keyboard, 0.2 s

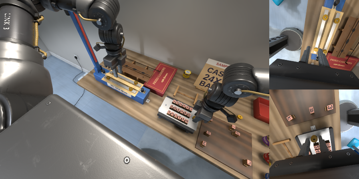R 315 535 227, 0 100 0, -56 0 -83, 29. L -88 412 422, 0 100 0, 53 0 85, 27. Base. Camera 620, 0 80 60, 100 0 0

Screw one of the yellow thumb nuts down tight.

R> r3 s1 q26
